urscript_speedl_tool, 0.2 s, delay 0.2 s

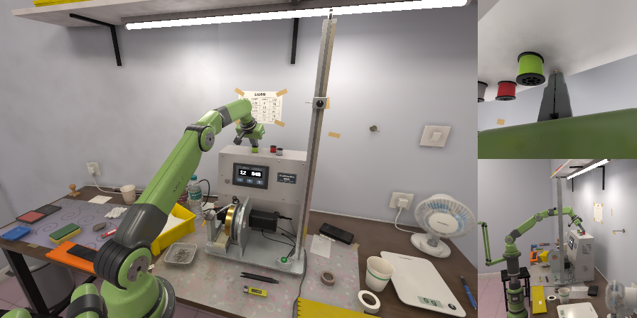R 79 299 921, 28 83 49, -87 1 50, 0. Camera 666, 0 36 93, 100 0 0

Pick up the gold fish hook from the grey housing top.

speedl(in_tool([0.016, 0.038, -0.012, -0.28, 0.09, -0.43]), a=5)
rq_move(255)
